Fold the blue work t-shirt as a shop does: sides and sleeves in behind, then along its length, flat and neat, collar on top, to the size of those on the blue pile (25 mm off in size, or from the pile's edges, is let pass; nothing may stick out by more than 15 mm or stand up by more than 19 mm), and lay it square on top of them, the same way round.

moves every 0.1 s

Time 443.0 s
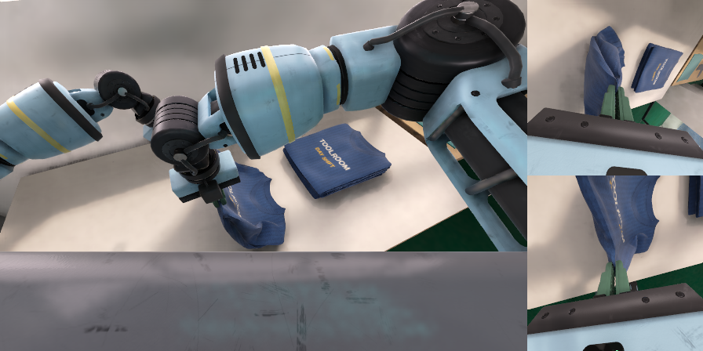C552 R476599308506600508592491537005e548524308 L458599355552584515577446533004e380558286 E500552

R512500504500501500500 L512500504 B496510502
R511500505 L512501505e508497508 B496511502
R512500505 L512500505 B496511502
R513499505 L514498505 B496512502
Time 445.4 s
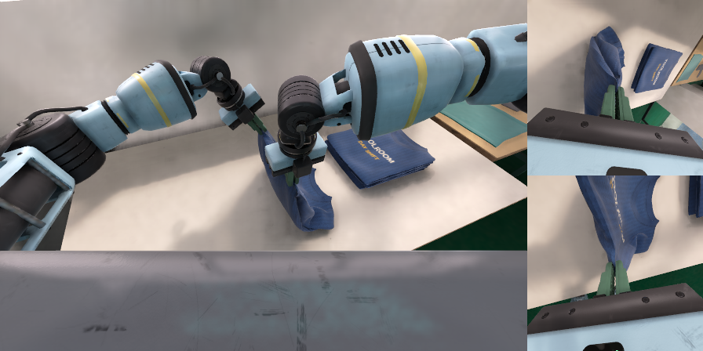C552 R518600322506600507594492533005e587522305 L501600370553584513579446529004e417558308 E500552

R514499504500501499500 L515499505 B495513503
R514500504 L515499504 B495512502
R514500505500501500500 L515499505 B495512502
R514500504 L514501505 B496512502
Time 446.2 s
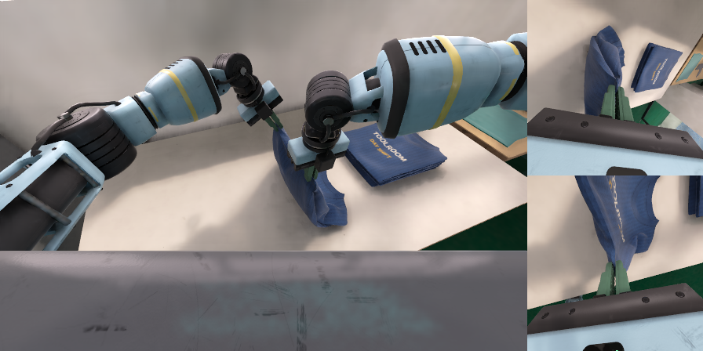C552 R530600326507600507595491531005e598523302 L514599373553584512579445528004e431557310 E500552

R508499502 L509500503 B497507501
R508500502 L508500502 B498506501
R506500502 L506500502 B498505501
R504500502 L505500502500501500500 B498504501
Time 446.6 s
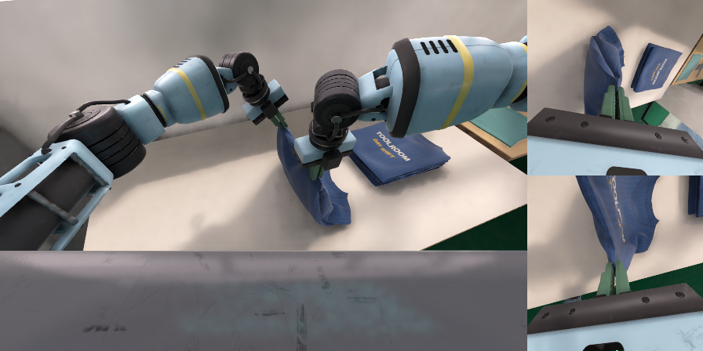C552 R533599326506600507595492531005e600523301 L517599374553584512579445528004e435556311 E500552

R504500501 L504500501 B499503501
R503500500 L503499501 B500502501
hold
R501500500500501500500
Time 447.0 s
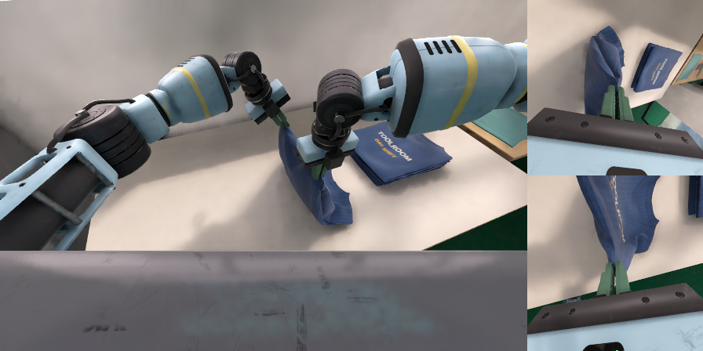C552 R534599327507600507595491531005e601523300 L518599375553584512579446527004e437556311 E500552

hold
hold
R499500500
L500500500
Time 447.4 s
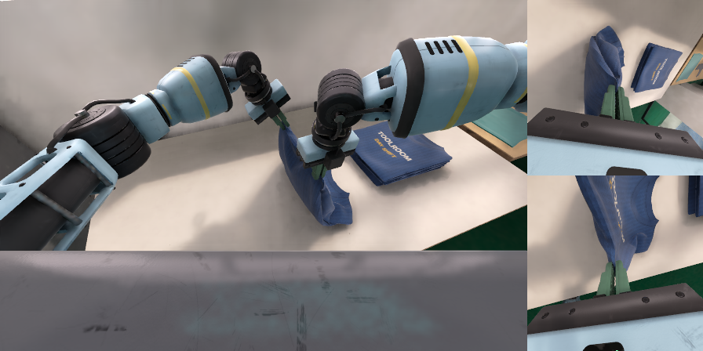C552 R534599327507600507595492530005e601523300 L518599375553584512579446527004e437556311 E500552

hold
hold
hold
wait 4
R491509497501500497500 L490509497501500499500
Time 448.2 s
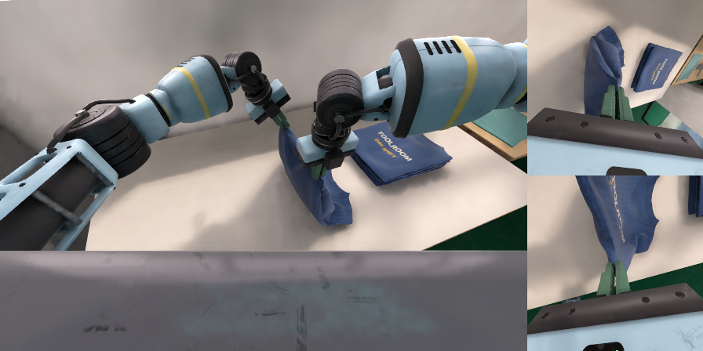C552 R533600327507599508595491530005e601524300 L518600375554584512579445527004e437556311 E500552

R481518494502500494500 L481519494501500498500
R476523493502500493500 L475524492
R476521493503501493500 L476521492501500498500
R478522492503501493500 L478521492501500498500
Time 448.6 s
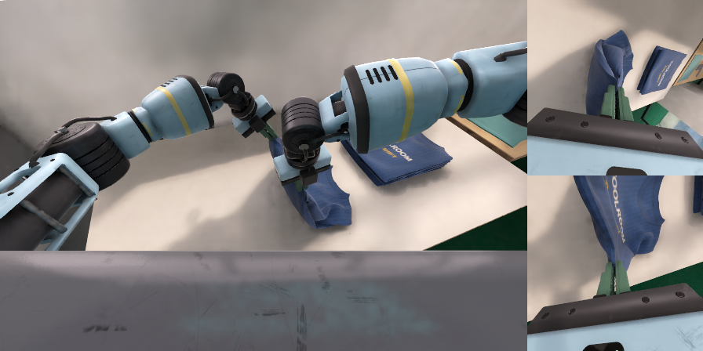C552 R524609323517598511594480529005e588526306 L508609371556582513578443526004e426563308 E500552

R479522492502500493500 L479522492501500497500
R478524492502500493500 L478524492
R477524493503500493500 L478525493500500498500
R478525492503500493500 L478525493
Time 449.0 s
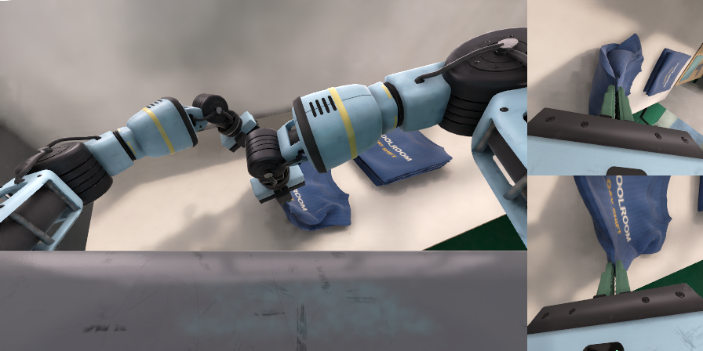C552 R514620320527595514591470528005e571532311 L499620368558580514576440526004e415569304 E500552

R479526492502501493500 L478525492500500499500
R479526492502501493500 L479526492501500498500
R479525493503500493500 L479526492
R479526493502500494500e462518496 L479526493
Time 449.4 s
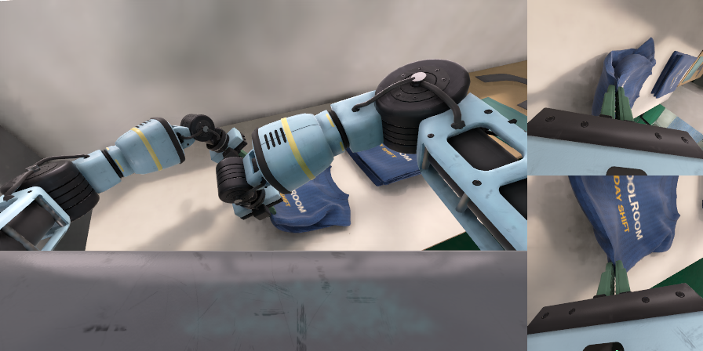C552 R506630317536592516588461527005e553541311 L491630365560579514575439526004e407576299 E500552

R481527494501500496500 L481527494
R482528494501500497500e474526493 L482529494
R482528495502500497500e481535492 L482528494
R481528494e484541490 L481528494
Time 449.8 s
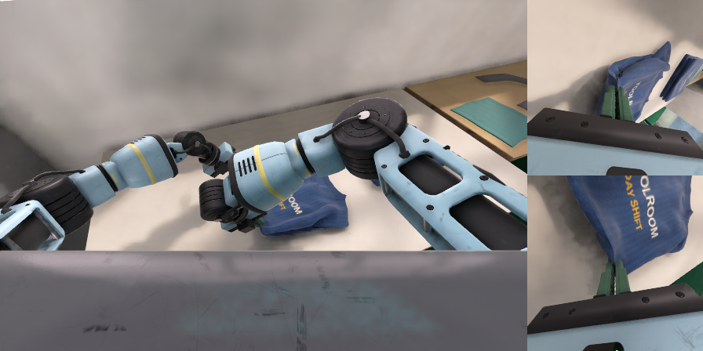C552 R497643314542589518585455526005e541552308 L481643362560579514575439526004e404581294 E500552

R483527494501500498500e484537489 L482527494
R488519496e487525490 L488519497
R493512498501499499514e493516494 L493513498500500500514
R498505500501499500505e498507497 L498505499500500500505
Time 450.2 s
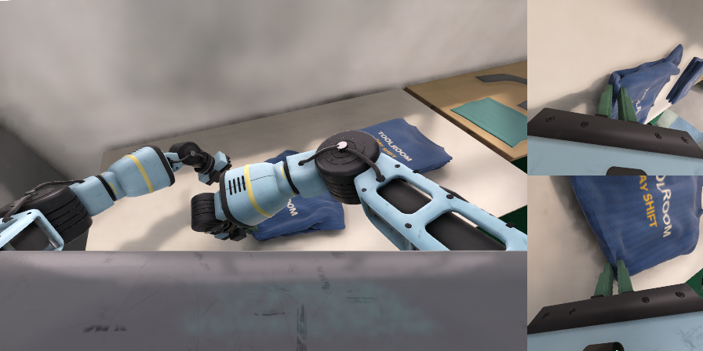C552 R492651313543588519584453526016e537564304 L477651361560579514574438526017e402584291 E500552

R500502499500500500506 L499502499500500500504
hold
hold
hold
